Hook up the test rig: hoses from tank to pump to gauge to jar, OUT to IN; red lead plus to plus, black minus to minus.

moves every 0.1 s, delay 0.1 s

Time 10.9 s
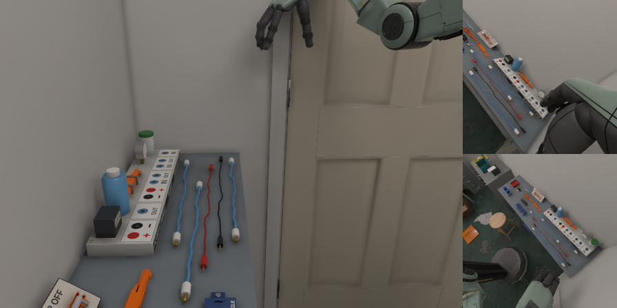C522 R538525523500600500405500468115t519487648i527625649m505626650r484626645e598511472

hold
Rm500498500
Ri497500500m500477498r500488501
Ri495500500m501448482r500451492
Ri493500499m502436455r502430465
Rm502455450r503442438
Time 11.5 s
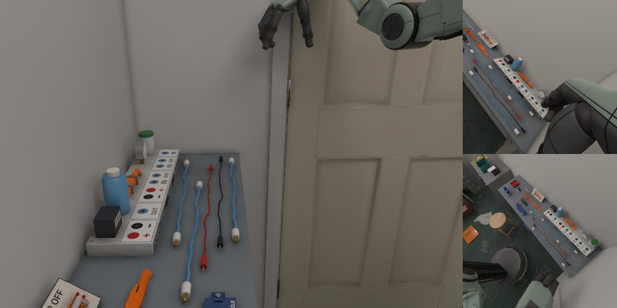C522 R538525523500600500405500468091t519487648i522623649m506571629r483575635e598511472

Rm502481465r503474446
Rm501496487r501495471
Rm500498492r500500491
Ri500501500m500500494
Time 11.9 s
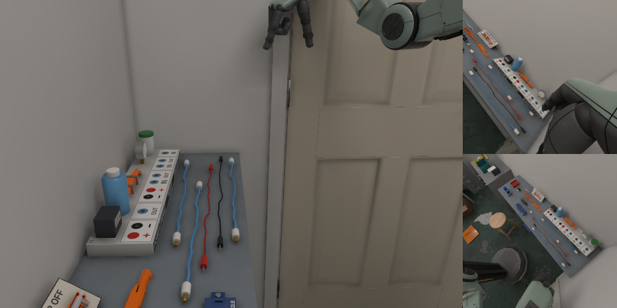C522 R538525523500600500405500468080t520487647i520621650m508553594r486549581e598511472

R497504497501500500500t500503501i500497500m500500496
R491511493503501501500t500507501i500493500
R485518489505502501500t500510501i500491500
R481523486506503501500t500511500i500491500
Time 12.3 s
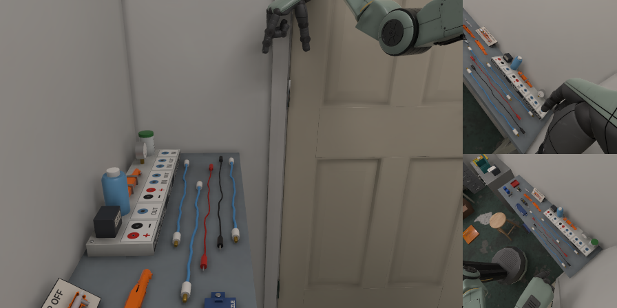C522 R534529521499600504405501469070t520494649i520613650m508553590r486549580e596517468

R478526484506503502500t500510500i500490500
R478527484506503502500t500510500i500490498
R479526485507503502500t500510500i500489492
R479527485507503502500t500510495i501490486
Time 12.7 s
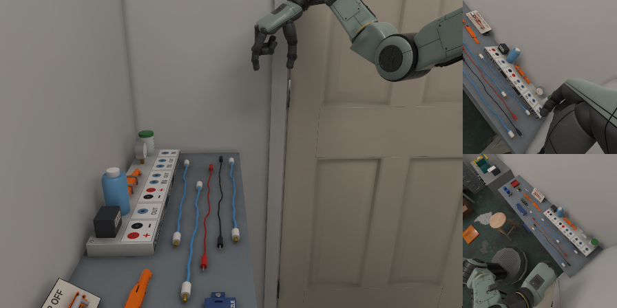C522 R524541514497599514403501474050t520507649i520599647m508553590r486549580e593530459

R479527484507503502500t501511488i502491484
R479526484507503502500t501510484i502492489
R479526484507503502500t501507486i501491495
R479527484507503502500t501507491i501490499
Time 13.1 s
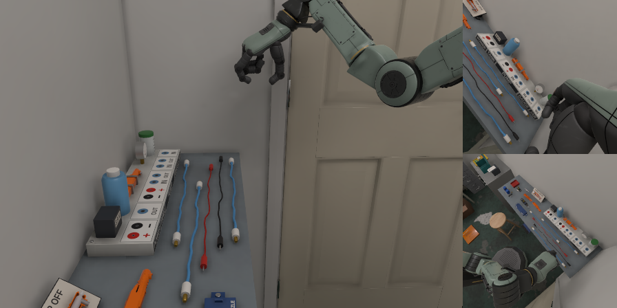C522 R515553508496597525402501479030t521521633i522587631m508553590r486549580e592541448

R479527484506503502500t501508496i501494500
R478527484506503502500t501510498i501495499
R478527485507503502500
R479527484507503502500t500503500i500498500
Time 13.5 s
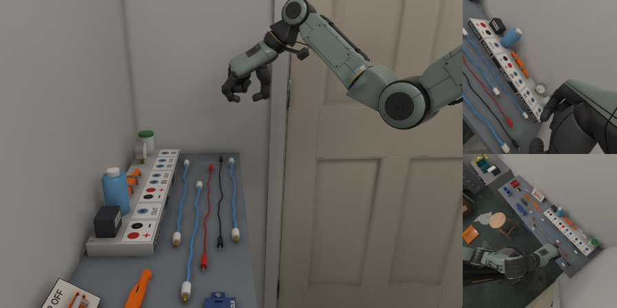C522 R505565502495594534401500484015t522531629i523579630m508553590r486549580e591549437

R479526484507503502500t500501500
R479526484507503502500t500502500
R478527484507503502500t500499500i500498500
R478527485507503502500t500503499i501495498m500500498r500500498
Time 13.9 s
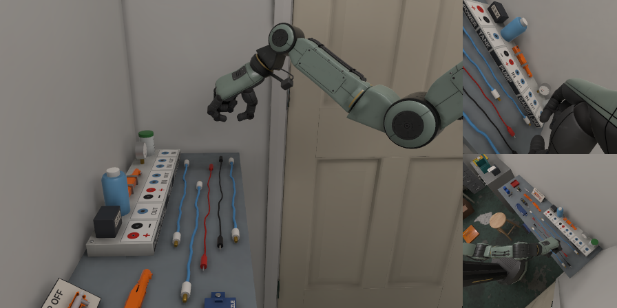C522 R496577495494590544401499489013t522533629i523578631m508553590r486549580e590555427

R479527485507503502500t500500499i500499500m500500499r500499500
R479527484507503502500t500502500i500501500m500500501r500500501
R478527484507503502500m500500501
R478528484507503502500
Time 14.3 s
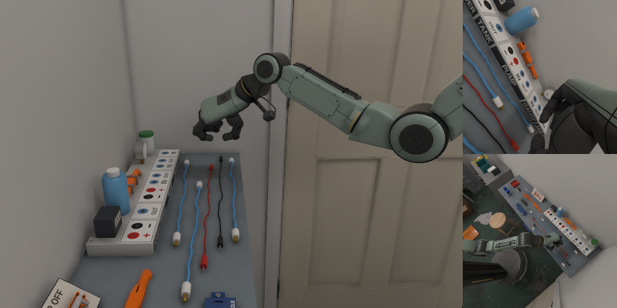C522 R486588489495585553400498493011t522535628i524577630m508553590r486548580e589558419

R479528485507503503500
R479527485507502503500
R481524486506502502500
R484519488505502501500
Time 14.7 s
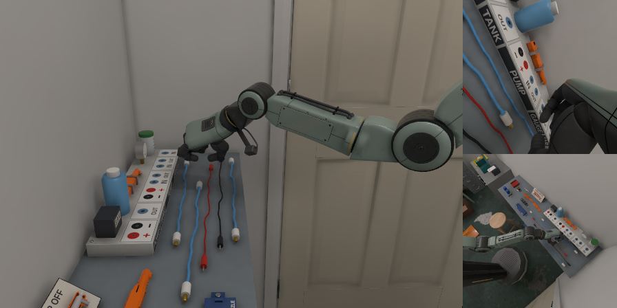C522 R477600483495579561400496497011t522535629i524578630m508553590r486549580e587559413

R489512493504501501500
R496505497
hold
hold
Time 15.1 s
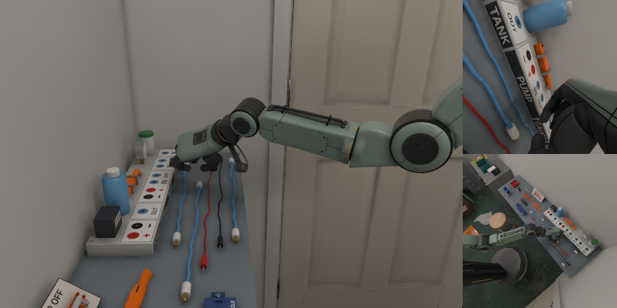C522 R474603481495576564400495498011t522535629i524578630m508553590r486549580e585558412

hold
hold
hold
R500500499
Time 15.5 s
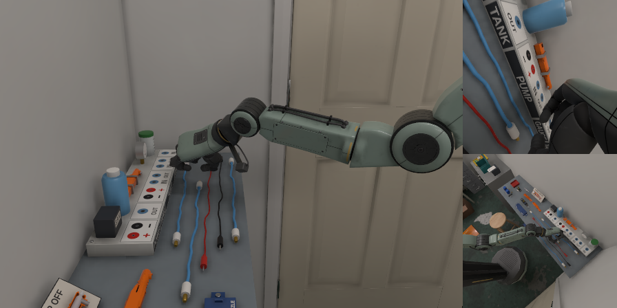C522 R474603481495576564400495498011t522535629i524578630m508553590r486549580e585558412

B500500498
R500500499 B501500497
R500500499 B501500496
R499500497 B501500495
R499500496 B502500494
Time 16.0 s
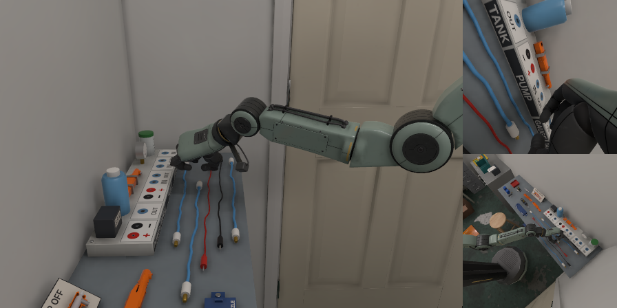C522 R475603482495576564400495499011t522535629i524578630m508553590r486549580e585559412

R499500495500499500500 B502500493
R499500493 B502500492
R499500492500498500500 B502500491
R498500491 B503500490
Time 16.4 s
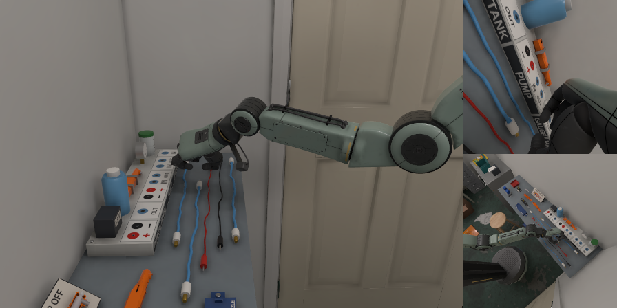C522 R475603483496576564400495500011t522535629i524578630m508553590r486549580e585559413

R497501489500498500500 B503500489
R497501488500498500500 B503500489
R497500487500498500500 B503500488
R496499487500498500500 B504500487
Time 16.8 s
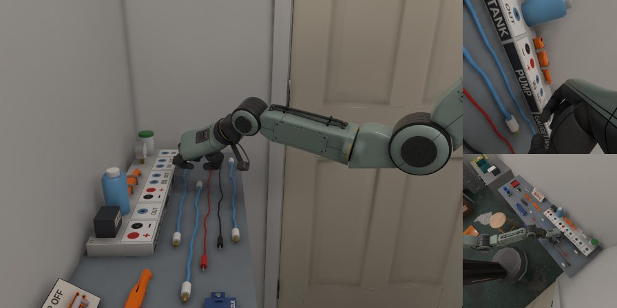C522 R476603484496576564400495500011t522535629i524578630m508553590r486549580e585560413

R496499486499498500500 B504500485
R496500485499497500500 B504500485
R496501484500497500500 B504500484
R496500482500497500500 B505500483
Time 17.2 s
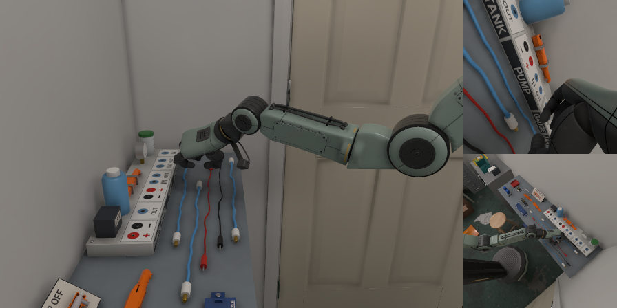C522 R476603485496577564400495500011t522535629i524578630m508553590r486549580e585561413

R495500481500497500500 B505500482
R494500480500497500500 B505500482
R494500479500496500500 B505500482
R494500479500496500500 B505500481
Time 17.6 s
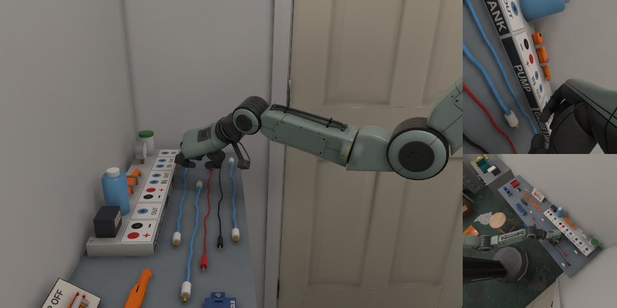C522 R477603486497577564400495501011t522535629i524578630m508553590r486549580e585563413

R494501478500497500500 B505500480
R494500477500496500500 B505500479
R494500477500496500500 B506500478
R493500476500496500500 B506500478
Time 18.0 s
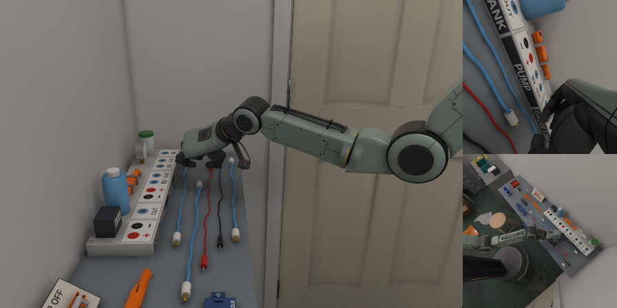C522 R477603487497576564400495501011t522535629i524578630m508553590r486549580e585565413

R493500475500496500500 B506500478
R493500474499496500500 B506500477
R492499474499496500500 B506500477
R492500473500495500500 B507500477
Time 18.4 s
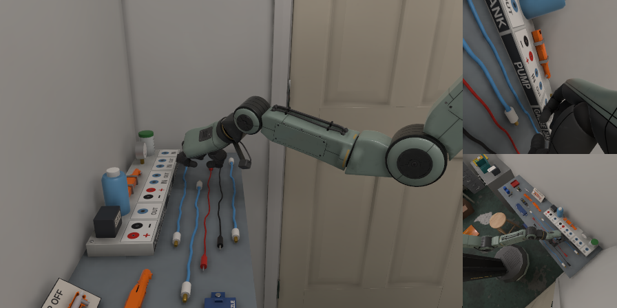C522 R478603488498577564400495503011t522535629i524578630m508553590r486549580e585566413

R492501472500495500500 B507500476
R491501472500495500500 B506500475
R492500473500495500500 B506500476
R492500472500495500500 B507500476
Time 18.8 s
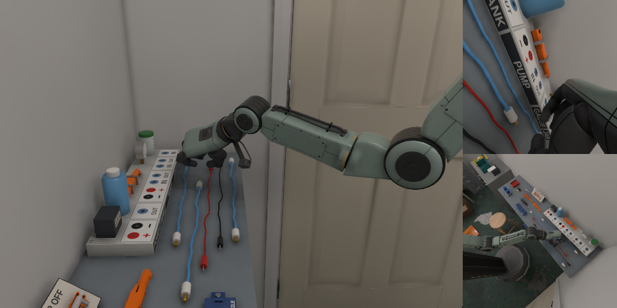C522 R478603488498576565400495502011t522535629i524578630m508553590r486549580e585568413

R491500471499495500500 B507500475
R491500471499495500500 B507500475
R491500471500495500500 B507500475
R492500471500496500500 B506500476
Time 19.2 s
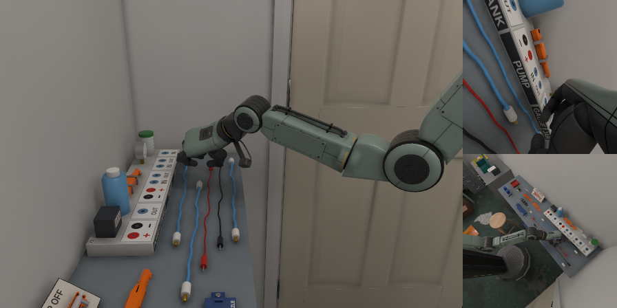C522 R478603488497577564400495502011t522535629i524578630m508553590r486549580e585569414

R492500471500495500500 B506500476
R491500471500495500500 B507500475
R491500471500495500500 B507500475
R491501471499495500500 B507500476
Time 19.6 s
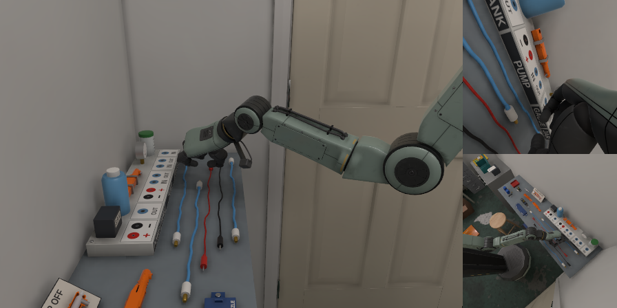C522 R478603488498576565400495503011t522535629i524578630m508553590r486549580e585571414

R491501471499495500500 B506500476
R491499472500495500500 B506500476
R492500472500495500500 B506500476
R491500472500495500500 B507500477
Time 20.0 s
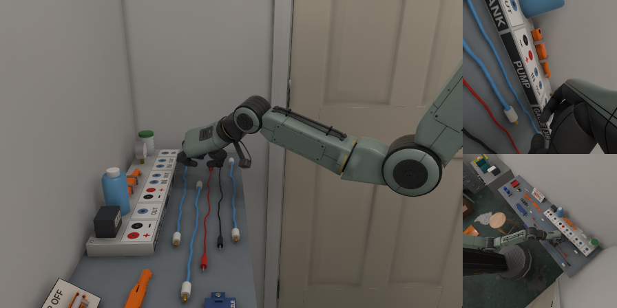C522 R478603488498576564400495502011t522535629i524578630m508553590r486549580e585572414

R491500472500496500500 B507500477
R491500472500496500500 B506500478
R492500473499495500500 B506500478
R493500474499495500500 B506500479
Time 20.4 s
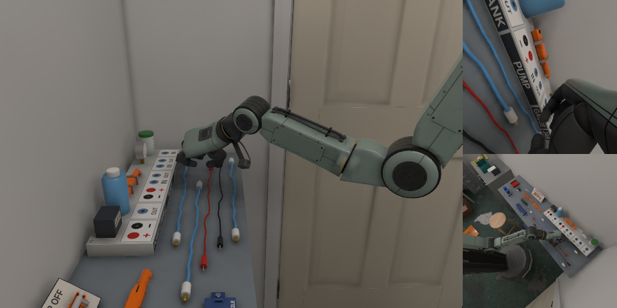C522 R477603487498576565400495502011t522535629i524578630m508553590r486549580e585573415

R492501474500496500500 B505500479
R491501475500496500500 B505500479
R492499476500496500500 B506500480
R493499476500496500500 B506500481
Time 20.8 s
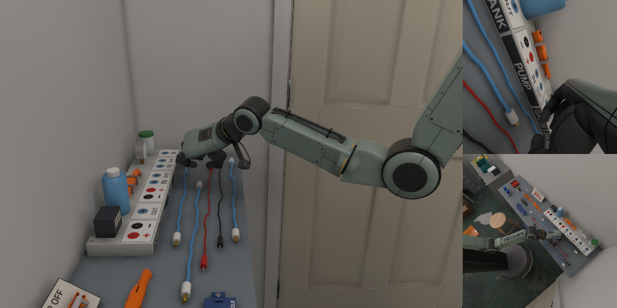C522 R477603487498576564400495502011t522535629i524578630m508553590r486549580e585574416

R493501477500496500500 B505500482
R492501477499496500500 B504500482
R493499478499496500500 B504500483
R494499479500496500500 B505500484
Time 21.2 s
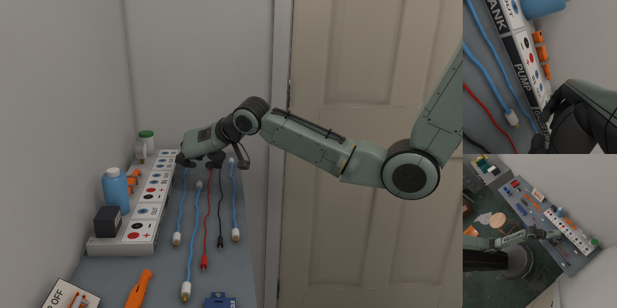C522 R477603486497577564400495502011t522535629i524578630m508553590r486549580e585574416

R493501480500496500500 B505500485
R493501481500497500500 B504500485
R494500482500497500500 B503500486
R495499483500497500500 B503500487
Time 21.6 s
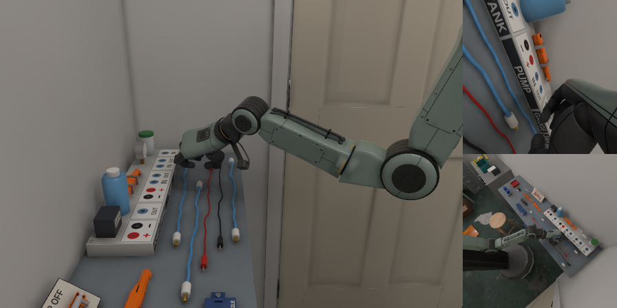C522 R476603485497576564400495501011t522535629i524578630m508553590r486549580e585575417

R495500484500497500500 B503500489
R495501485499497500500 B503500489
R495500486 B503500490
R496500487500498501500 B503500491
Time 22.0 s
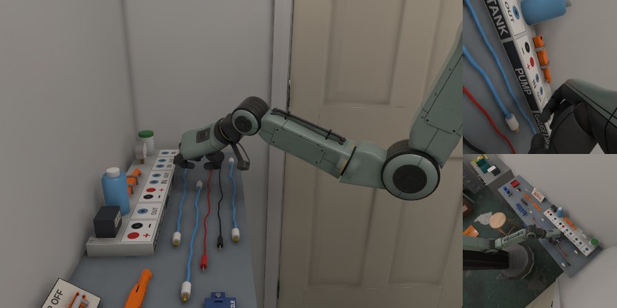C522 R476603484497577564400495501011t522535629i524578630m508553590r486549580e585575417

R496500489 B502500492
R496500490500498500500 B502500493
R497499491 B502500494
R497500492500498500500 B501500495
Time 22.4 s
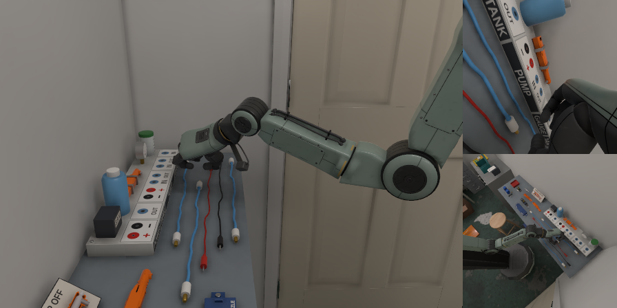C522 R475603483496577564400495500011t522535629i524578630m508553590r486549580e585575417

R497500493 B501500496
R498500494500499500500 B501500497
R498500495500499500500
R498500496
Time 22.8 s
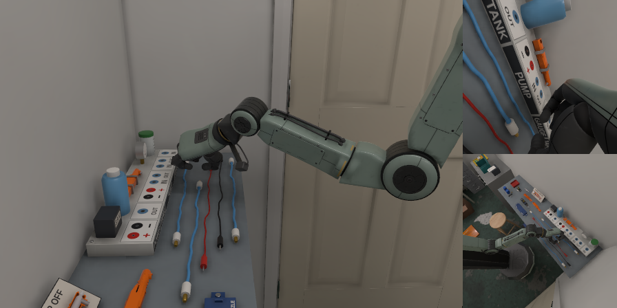C522 R475603483496577564400495500011t522535629i524578630m508553590r486549580e585575417

R499500497
R499500497500499500500
hold
hold
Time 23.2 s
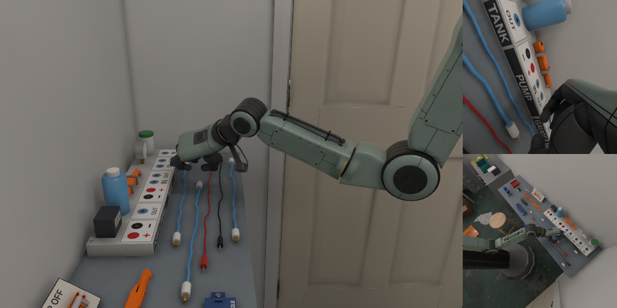C522 R474603481495577564400495498011t522535629i524578630m508553590r486549580e585575417

R501509499
R502518497
R503522496
R502521496
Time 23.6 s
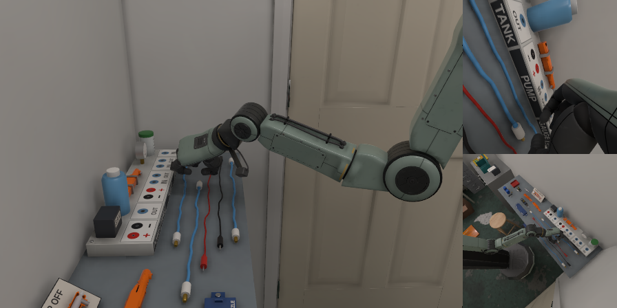C522 R475608480495577564400495498011t522535629i524578630m508553590r486549580e587576416

R501518498
R501514500
R500510500
R500506500
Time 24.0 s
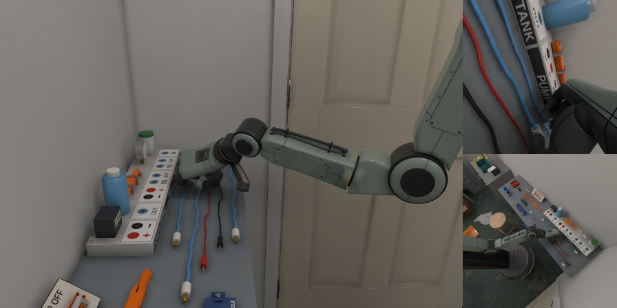C522 R475615480495576564400495498011t522535629i524578630m508553590r486549580e588576416

R500503500
R500503500
Rt501501501i500498500
Rt501504500i500495500
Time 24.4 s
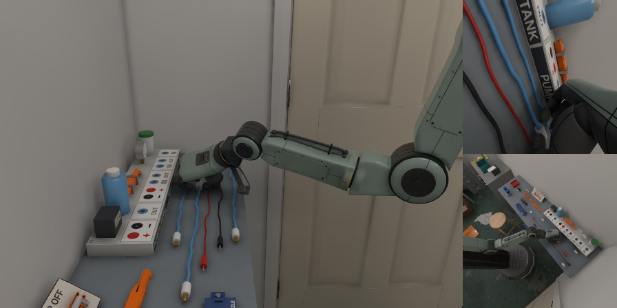C522 R475616480495576564400495498011t521535628i524577630m508553590r486549580e588576416

R500503500500501500500
Ri501495500
Ri501495500
Rt501502500
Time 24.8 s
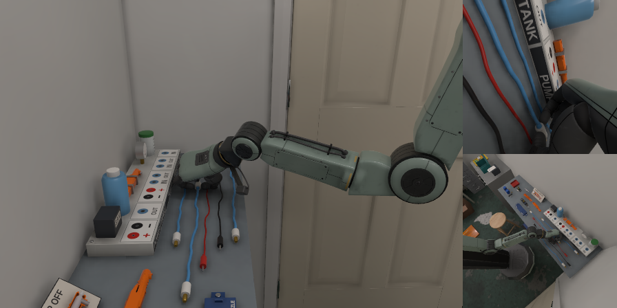C522 R475616480495576564400494499005t522539628i524573631m508552589r486549580e588576416

Rt501502501i501495500
Rt500498501i500495500
Rt501503499i501496498r500500499
Rt502513494i502488493m500500497r500500497
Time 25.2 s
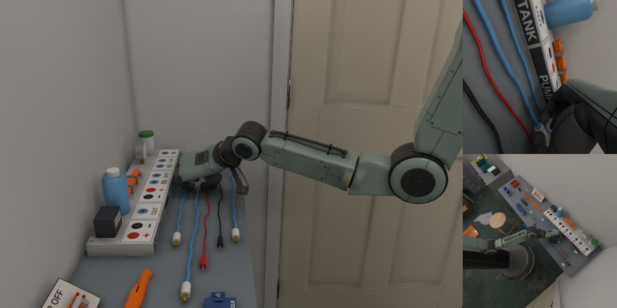C522 R475616479495576564400494499003t522539629i524570631m508552589r486549580e588576416

Rt503521489i504481488m500500496r500500496
Rt503523488i504479487m500500496
Rm500500496r500500497
Rm500500496r500500497
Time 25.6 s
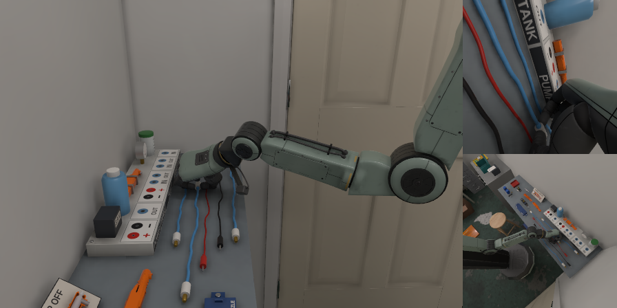C522 R475616480495576564400494499001t522541628i525570631m508553585r486549576e588576416

Ri504478486m500500496r500500497
Rm500500496r500501497
Rm500500496r500501497
R501501500
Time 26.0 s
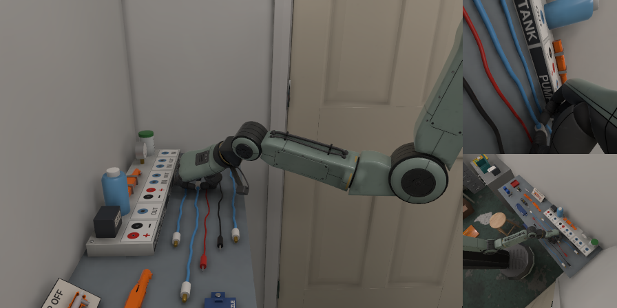C522 R475616479495576564400494499001t521541628i524570631m508553579r486550572e588576416

R500491498t504523487m500501497r500501497
R499480496498500501500
R499476494494503505500t503519490i504481489m500501498r500501497
R500481492490506509500t503515492i503484491m500501497r500501497
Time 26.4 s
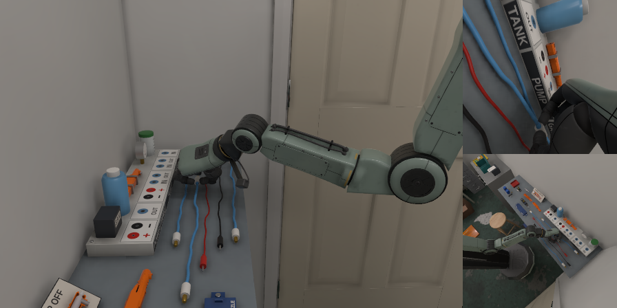C522 R475609478493579561400491501002t521541629i524570631m508554576r486551568e588576416

R501484492488506511500t502511495i502488494
R502485492487506511500m500500499r500501499
R503484492488506512500m500500501
R504484492488507512500
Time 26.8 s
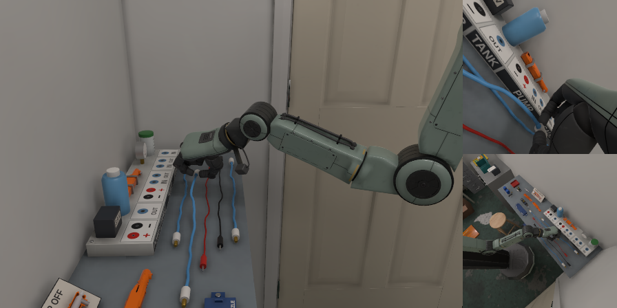C522 R475602473484587547404475514002t521541629i524570631m508554574r486552566e592577415

R506484493488507512500
R506483494489506512500r500500501
R507483495490506513500
R507482497490507513500
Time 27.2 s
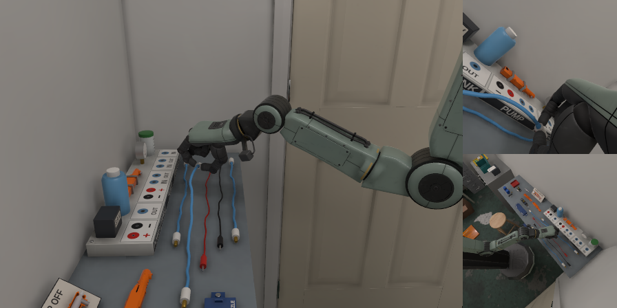C522 R477595470471590533413461529002t521541629i524570631m508555575r486552567e598578413

R508482497490507513500
R508481497490507513500
R508481497490508513500t502512494i502487493
R508480498491508513500t502511495i502488494
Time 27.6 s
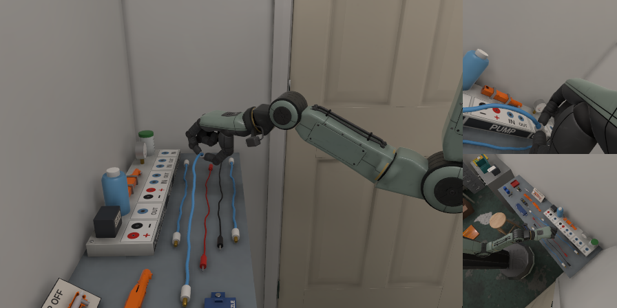C522 R480586468456586524426450545002t521541629i524570631m508555575r486552567e604579410

R508481499491508513500
R508480500492508514500
R508479500492508513500
R508478500492509513500t502512494i502488493
